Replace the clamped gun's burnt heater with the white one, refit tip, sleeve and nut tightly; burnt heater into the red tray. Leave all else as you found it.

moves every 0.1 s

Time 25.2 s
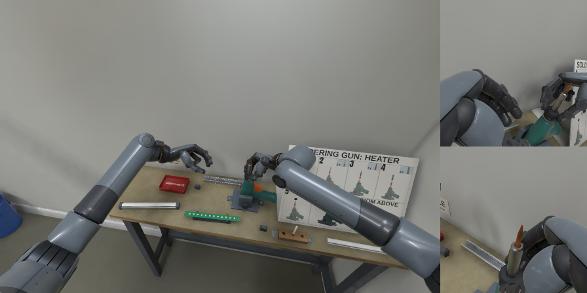C540 R527637375453588497492500600023t517527623i525567624m506566624r487542557e598592273 L487627374575554462455500411027t517475623i525432625m506432624r487459567e414609285

R499500499500509500500t500499500i500502500r500499501
R499501498500518500500t500499500i500502500m500502500
R499501497500529500500t500499500i500502500m500502500
R498500497500538500500i500502500
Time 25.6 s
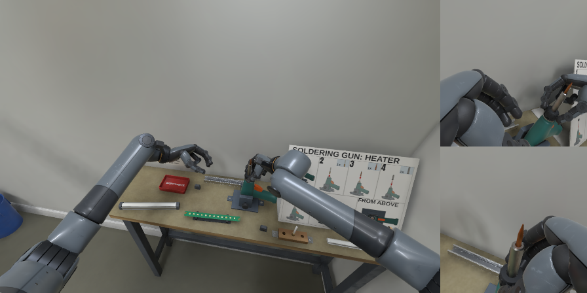C540 R527637374454589508518500598028t516525623i526570624m506569624r487541558e595598270 L487627374575554462455500411027t517475623i525432625m506432624r487459567e414609285

R499499497501543500500m500501500e472528495 L500500500
R498499497501544500500i500499500
R497499498501543500500t500499500i500499500r500500501
R497499499500543500500t500498500r500500504e455510514
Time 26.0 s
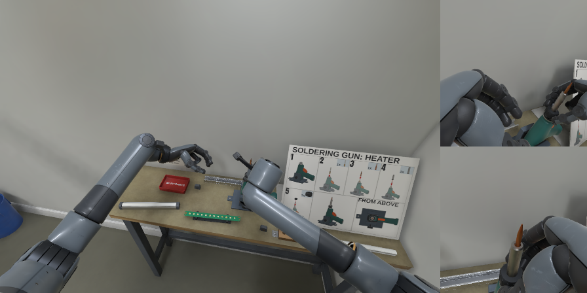C540 R527637374467588534572500569029t516525623i526570624m506570624r487541559e581608270 L487627374575554462455500411027t517475623i525432625m506432624r487459567e414609285

R497499499500544499500r500500504
R497499499500542499500i500501500m500501500r500500505
R497499499501534499500r500500504
R498499499501526499500t500502500i500498500m500498500r500500504
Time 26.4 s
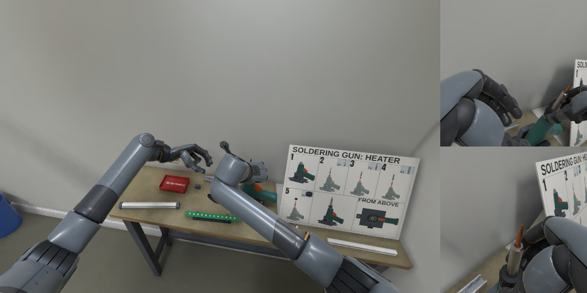C540 R527637374491588546598500518031t516523623i526571624m506571624r487540564e561608277 L487627374575554462455500411027t517475623i525432625m506432624r487459567e414609285

R499499499500517499500t500505500i500496500m500496500
R499500499500510500500m500496500
R500500500500505500500t500504500i500501500m500496500e495495505
Rt501500500i500499500m500500501
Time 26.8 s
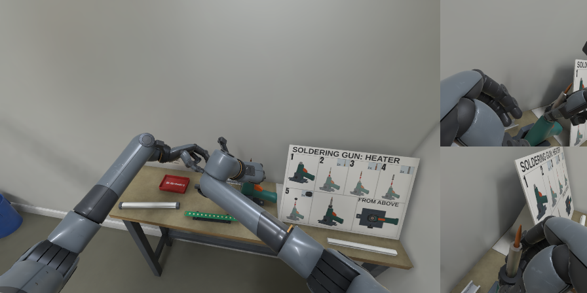C540 R526637374500588547600500500026t516526624i526569625m506568625r487541567e554606279 L487627374575554462455500411027t517475623i525432625m506432624r487459567e414609285

R501500500500492500500t501506498i500496499m500498499r500500499
R502500500500481500500t502512497i499494499m500495498r500500497
R504500501500469500500t501509498
R504500501500460500500t501510498r500500497e552506483
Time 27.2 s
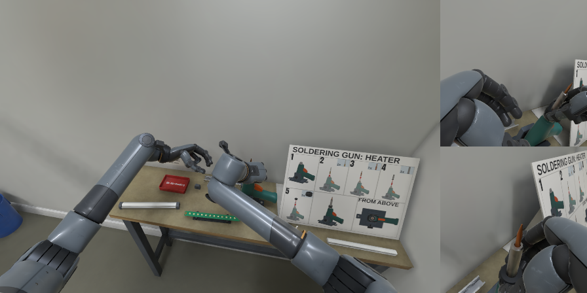C540 R527637374488588545597500526024t517527623i525568624m506567624r487541564e564609276 L487627374575554462455500411027t517475623i525432625m506432624r487459567e414609285

R504500501500456500500t501511497i500495499r500500497e555500482
R503500502500455500500t501513497i500494499m500495498r500500497e551494483
R503500503500455501500t501514496i500493498m500494498r500500497
R502500503500455501500t501515496r500500497
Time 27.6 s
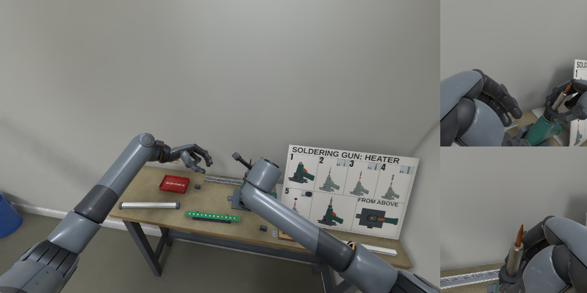C540 R527637374463589528560500580023t517528623i525568624m506566624r487541561e585607269 L487627374575554462455500411027t517475623i525432625m506432624r487459567e414609285

R501501503500455500500e535472502
R500500504500457500500r500501498
R500500504500465501500
R500500503500475501500
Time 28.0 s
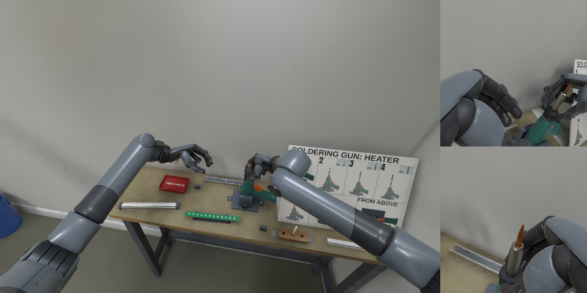C540 R527637375454589502503499600023t517528623i525568624m506567624r487541558e597594272 L487627374575554462455500411027t517475623i525432625m506432624r487459567e414609285

R499500502500486501500m500493498r500501499 L498500500
R499500501
hold
hold
R499500501500501500500t500507498i500497499m500497499
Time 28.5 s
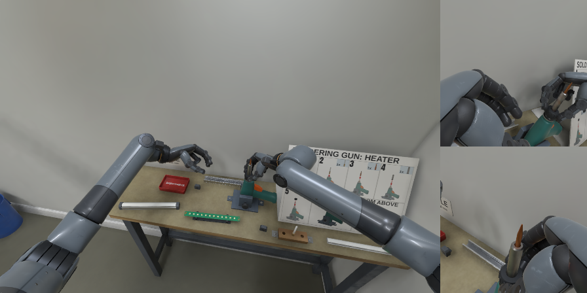C540 R527637375453588496491499600023t517528623i525568624m506566624r486542557e598591274 L486627374575554462455500411027t517475623i525432625m506432624r487459567e414609285

R499500500500503500500t500501500i500500501m500499500 L500500501
R499500500500510500500t500499500i500501500m500501500
R499500499499519500500t500499500i500502500m500502500 L501500500
R499501497499530500500t500499500i500503500m500503500
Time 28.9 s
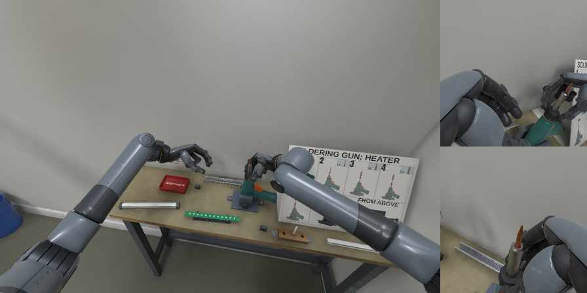C540 R527637375453588503506500600027t516525623i526569624m506568624r486542557e597595271 L487627374575554462454500411027t517475623i525432625m506432624r487459567e414609285

R499500497500538500500i500502500
R498499497501542500500t501499500i500500499e472529495
R498499497501544500500i500499500
R497500498501544500500t500498500r500499504
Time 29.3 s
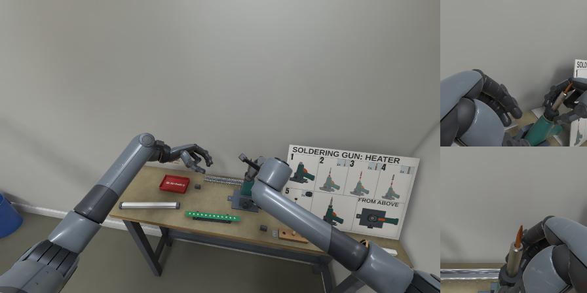C540 R527637374462588528560500580029t517524623i526570624m506570624r486542557e586606269 L487627374575554462454500411027t517475623i525432625m506432624r487459567e414609285

R497500499501543499500e454509515
R497500499500543499500t500499500i500501500m500501500r500499505
R497499499500542499500t500499500r500499505
R497499498500535499500r500499504
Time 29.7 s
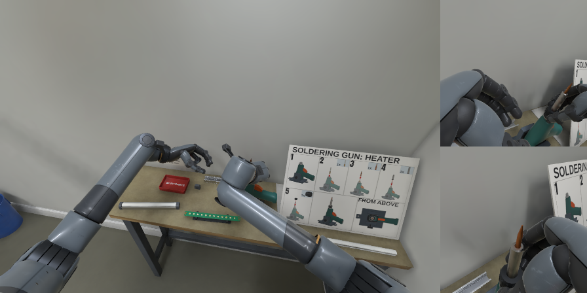C540 R527637374486588545596500529031t517523623i526571624m506571624r487541563e565609276 L487627374575554462455500411027t517475623i525432625m506432624r487459567e414609285

R497499499501526499500t500502500i500498500m500498500r500499504
R499499500501517499500t500505500i500496500m500496500r500500502
R500500499500510500500i500496500m500496500e489493507
R500500499500506500500t500504500i500501500m500495500
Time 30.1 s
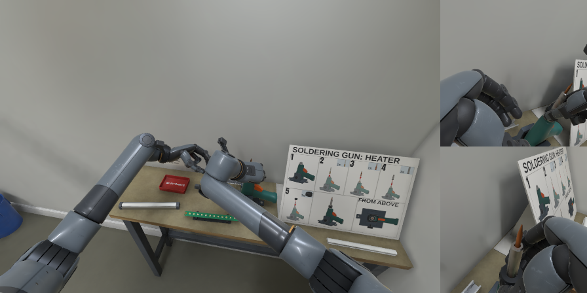C540 R526637374499588548600500502026t517526623i525569625m506568624r487540566e555606279 L487627374575554462455500411027t517475623i525432625m506432624r487459567e414609285

R501500500500502500500t500501500i500499500m500499500
R501499500500492500500t501508498i500495499m500497499r500500498
R502500500500481500500t501512497i499493499m500496498r500500497
R503500501500469500500t501509498i500495499r500500497
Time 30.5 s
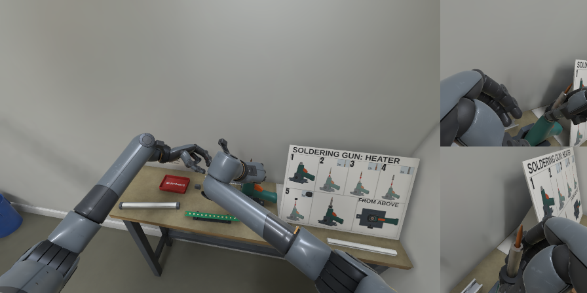C540 R527637374494588547599500513024t517527623i525568625m506567624r487540565e560607278 L487627374575554462455500411027t517475623i525432625m506432624r487459567e415609285

R504500501500460500500t501510498i500495499r500500497
R504500501500456500500t501511497m500495498r500500497e555500482
R503500502500455500500t501513496i500494498r500500497e553492485
R503500502500455500500t501514496m500494498r500500497
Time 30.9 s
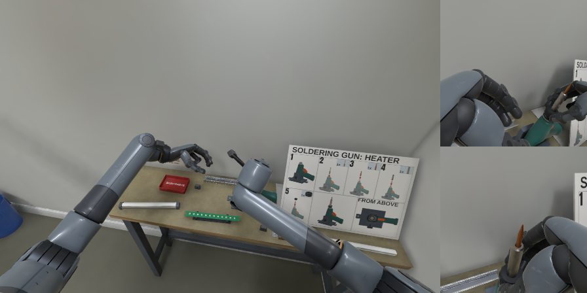C540 R527637375468588534573499569023t517528623i525567624m506567624r487540561e581608271 L487627374575554462455500411027t517475623i525432625m506432624r487459567e414609285

R503500503500455500500t501515496i499493498
R502500503499455501500r500501497
R501500504499456501500 L499500500
R500500504500464501500e519467514
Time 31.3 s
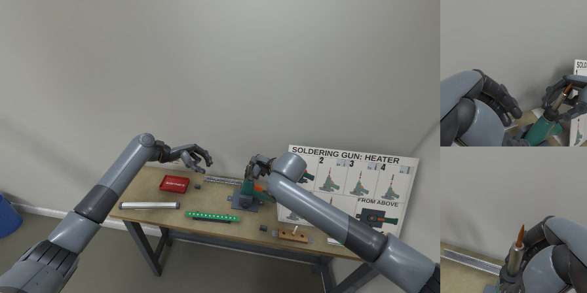C540 R527637375454589507515500599023t517528623i525567624m506567624r487541557e595597271 L487627374575554462455500411027t517475623i525432625m506432624r487459567e414609285

R500499503501475501500t501511498i500494499m500495499r500501499e510474513
R500499502500488501500t500504499i500498500m500498500r500500501
R500500501500499500500t500500499i500501500m500501500
R499500499500509500500t500500499i500502500m500502500
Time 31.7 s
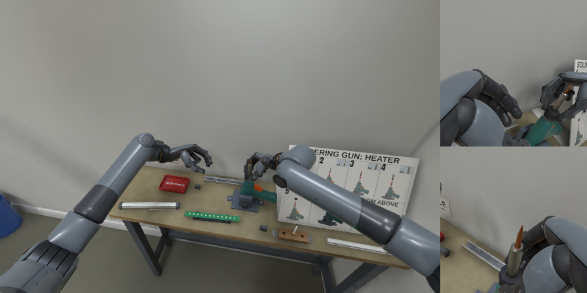C540 R527637375453588497493499600025t517526623i525568624m506567624r487541558e598591273 L487627374575554462455500411027t517475623i525432625m506432624r487459567e414609285

R499500498500518500500t500499500i500503500m500503500
R499500497500529500500
R499500497500539500500 L501500500
R498500497500543500500i500499500e472528496
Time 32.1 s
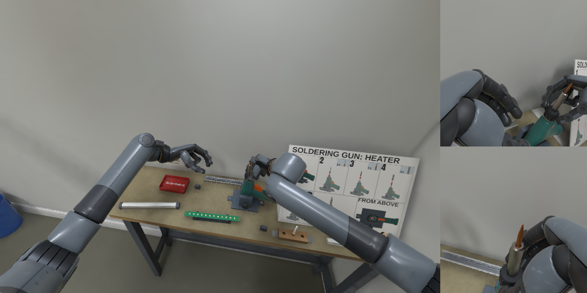C540 R527637374456589515533500594029t517525623i526570625m506570624r487541558e593601269 L487627374575554462454500411027t517475623i525432625m506432624r487459567e414609285

R498499498501543500500i500499500
R497500498501543500500t500499500r500499501
R497500498500543500500e454510514
R497500499500543499500
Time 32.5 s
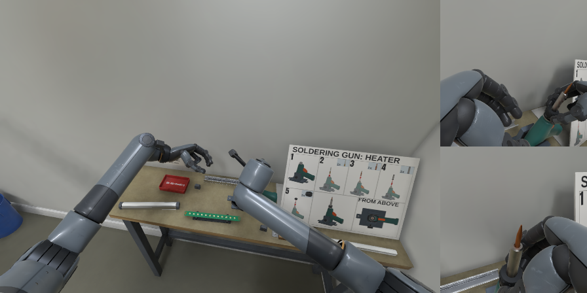C540 R527637374473588539582501557029t517524623i526570625m506570624r487541559e577608272 L487627374575554462455500411027t517475623i525432625m506432624r487459567e414609285

R496499499500541499500r500500501
R496499499500534499500t500499500i500501500r500500502
R498500499500526499500t500502500i500498500m500498500r500500508
R499500499500517499500t500504500i500496500m500496500r500500507
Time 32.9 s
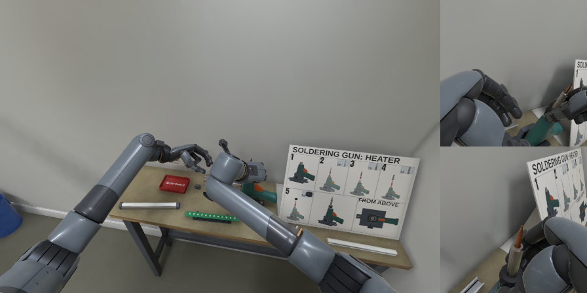C540 R527637374496588547600500509029t517524623i526570625m506570624r487540562e558607278 L487627374575554462455500411027t517475623i525432625m506432624r487459567e414609285

R500500500500510500500i500495500
R500500500500505500500t500501500i500501500m500496500
Rt501503500i500498500m500499500
R500500500500492500500t502510498i500495499m500497499r500500498e513502498
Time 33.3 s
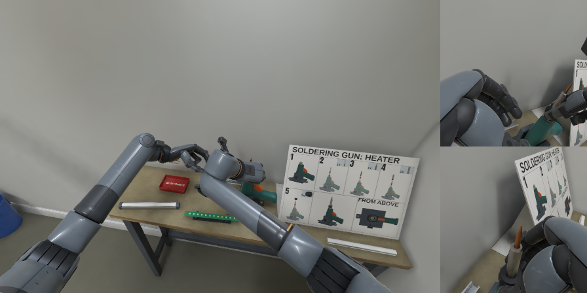C540 R526637374500588547600500500026t516525624i525568625m506567625r487540567e554606280 L487627374575554462455500411027t517475623i525432625m506432624r487459567e414609285

R501500500500481500500t502515496i499492498m500495498r500500497
R503500500500469500500t501510497i500494498m500495498r500500497
R503500501500460500500t501511497i499492498m500494498r500500497e552506483 L500499500
R503500501500456500500t501512497r500500497
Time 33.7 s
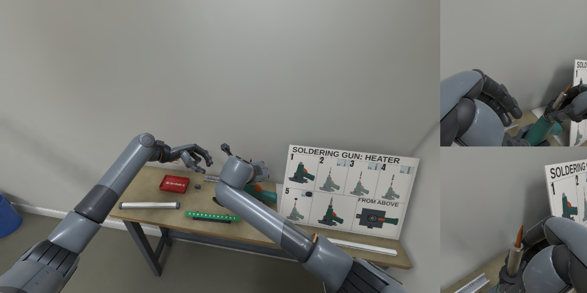C540 R527637374481588543591499541023t517527623i525567624m506567624r487541563e570609275 L487627374575554462454500411027t517475623i525432625m506432624r487459567e414609285

R503500502500455500500t501514497i499492498m500493498r500500497
R502500503500455501500t501516496i499491498r500500497e547487487
R502500503500455501500m500493498 L499501500
R501500503499455500500r500501497
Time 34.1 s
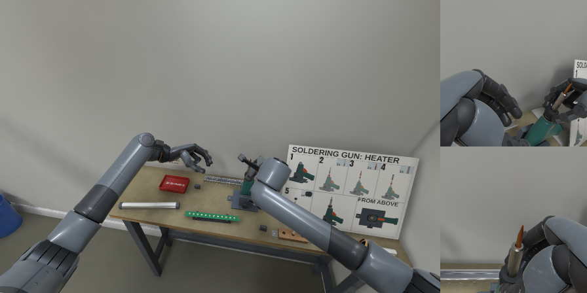C540 R527637375459589522546499589023t517528623i525567625m506567624r487541559e590603269 L487627374575554462455500411027t517475623i525432625m506432624r487459567e414609286

R500500503499456500500
R500500503500464501500
R500500503500475501500r500501499
R500500502500487501500e504484508
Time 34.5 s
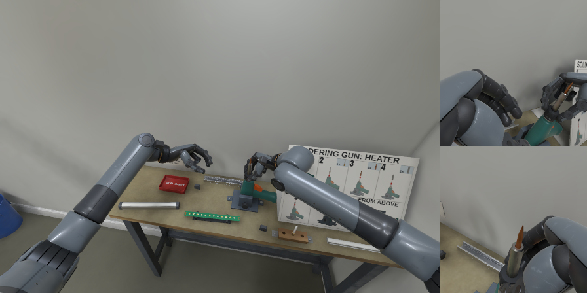C540 R527636375454589498495500600023t516528623i525567625m506566624r487542557e598591273 L487627374575554462455500411027t517475623i525432625m506432624r487459567e414609285

hold
L500500500
R499500500500500500500
Rt501512497i500493498m500494498
R500500500500501500500t500504499i500498499m500498499 L501500500
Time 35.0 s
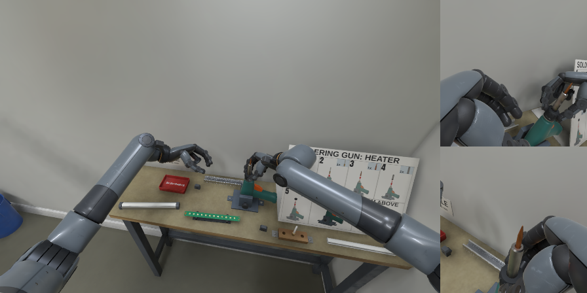C540 R527636375453588496491500600023t516527623i525567625m506566624r486542557e598590274 L487627374575554462455500411027t517475623i525432625m506432624r487459567e414609285

R500500500500503500500t500499500i500501500m500501500
R500500499500510500500t500499500i500501500m500501500
R500501498500519500500t500499500i500502500m500502500
R499501497500529500500t500498500i500502500m500502500
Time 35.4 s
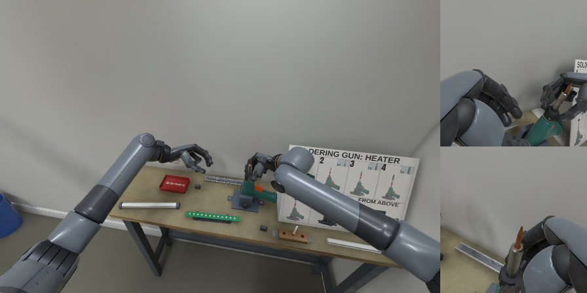C540 R527637375453588503506500600027t516525623i525569625m506568624r486542557e598594272 L487627374575554462455500411027t517475623i525432625m506432624r487459567e414609285

R498500497500538500500t500497500i500503500m500503500
R498499497501542500500i500502500
R498499497501543500500r500500501e466522503 L499500500
R497500498500543500500t501500500r500499505
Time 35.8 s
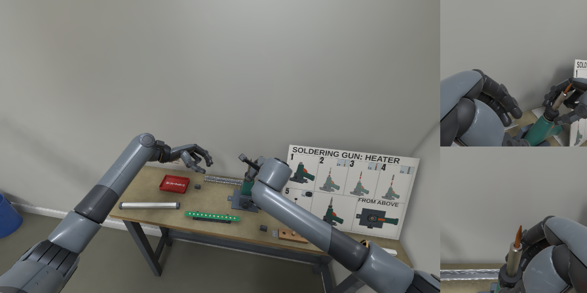C540 R527637374462588529561500579032t516523623i526571625m506571624r486542557e587606269 L487627374575554462454500411027t517475623i525432625m506432624r487459567e414609285

R497500499500543499500t501500500r500499505
R496500499500543499500r500499505e450504518
R496499499500541499500r500499505e449497519
R497499499500534499500r500499504e456494516
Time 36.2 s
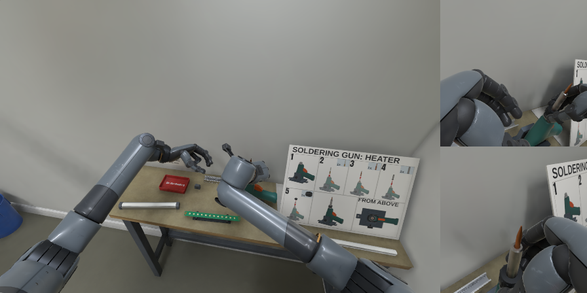C540 R527636374486588545596501529032t517523623i526571625m506571624r487541564e566608276 L487627374575554462455500411027t517475623i525432625m506432624r487459567e414609285

R498500499500525499500t500503500i500497500m500498500r500499503
R499500499500516499500t500505500i500495500m500496500
R499499500500510500500i500495500m500496500r500500501
R500500500500506500500t500504500i500499500m500496500
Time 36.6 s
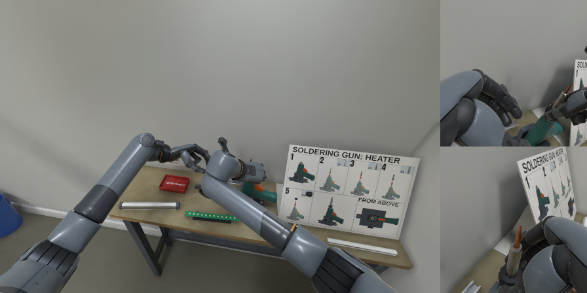C540 R526636374499588548600500501026t517526624i525568625m506568624r487540567e555605280 L487627374575554462455500411027t517475623i525432625m506432624r487459567e414609285

R500500500500501500500t500499500m500498500
R501500500500492500500t501505499i500496499m500498499r500500499
R502500500500481500500t501512497i499492498m500496498r500500497
R503500500500469500500t501512497
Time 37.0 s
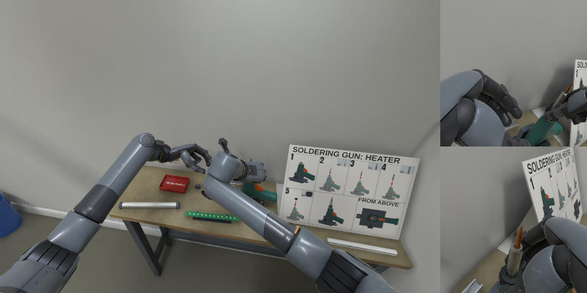C540 R527636374494588547599500513024t517527623i525567625m506567624r487540566e560607278 L487627374575554462455500411027t517475623i525432625m506432624r487459567e414609285

R503500500500460500500m500495499r500500497e553504483
R504500501500456500500t501512497r500500497
R503500502500455500500t501513496i499492498m500494498r500500497
R503500502500455500500t501515496i499491498m500494498r500500497e546487487
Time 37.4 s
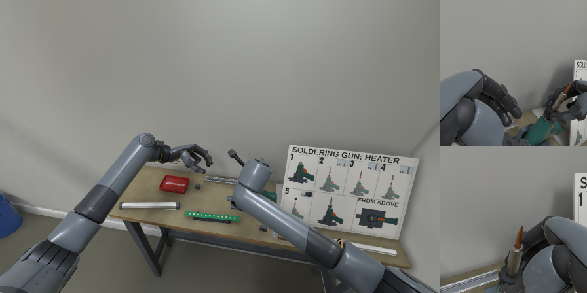C540 R527637375468588534573499569023t517527623i525567625m506566624r487540562e581607271 L487627374575554462455500411027t517475623i525432625m506432624r487459567e414609285

R502500503500455500500t501516496m500493498r500500497
R502500503499455500500
R501500503499456501500r500501498 L499500500
R500500503500464501500
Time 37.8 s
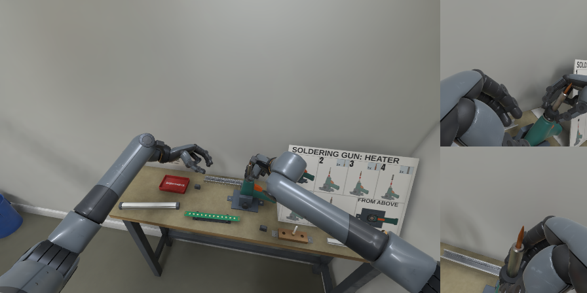C540 R527637375454589507515500599023t517528623i525567625m506567624r487540559e596597271 L487627374575554462455500411027t517475623i525432625m506432624r487459567e414609285

R500500502500475501500t501512497i499493498m500495498
R500500501500488501500t500504499i500498499m500498499e504485508
R500500500500499500500t501500500i500501500m500501500r500499501
R500500499500509500500t500499500i500502500m500502500
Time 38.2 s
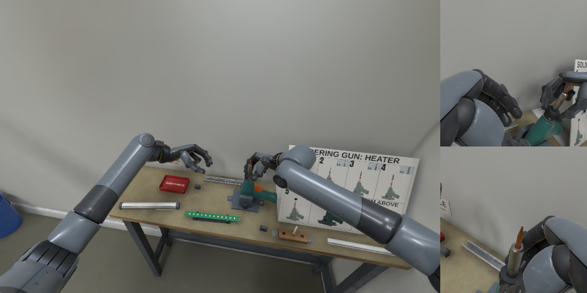C540 R527637375454589497493500600025t517526623i525568625m506567624r487541558e599590274 L487627374575554462455500411027t517475623i525432625m506432624r487459567e414609285

R499501498500518500500t500499500i500502500m500502500
R499500497500529500500t500498500i500502500m500502500
R499500497500538500500t500498500i500502500m500502500 L501500500
R499499497501543500500m500502500e472529496
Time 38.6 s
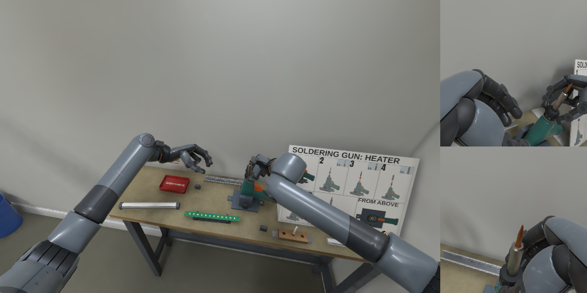C540 R527637374456589515532500595029t517525623i526570625m506570624r487540559e594600269 L487627374575554462454500411027t517475623i525432625m506432624r487459567e414609285

R497499498501543500500i500501500m500501500r500500501
R497499498501543500500t500499500r500500504
R497500498500543500500t500499500r500500505e454511514
R496500499500543499500t500499500r500500505
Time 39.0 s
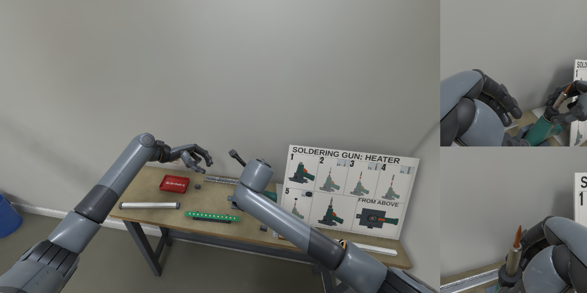C540 R527637374473588539582501557032t517523623i526571625m506571624r487540562e578608272 L487627374575554462455500411027t517475623i525432625m506432624r487459567e414609285

R496499500500542499500r500500504
R497499499500534499500
R498499499500525499500t500502500i500497500m500498500e468491513
R499500499500517499500t500505500i499495500m500496500
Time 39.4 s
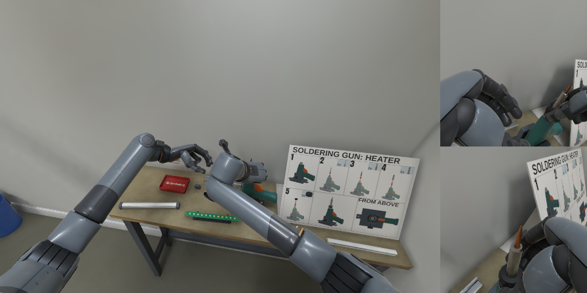C540 R527636374495588547600500510031t516523623i526571625m506571624r487540566e559606279 L487627374575554462455500411027t517475623i525432625m506432624r487459567e415609285

R499500500500510500500i499495500
R500500500500505500500t500504500i500499500m500496500
Rt500499500m500496500
R501500500500492500500t501503499i500496499m500499500
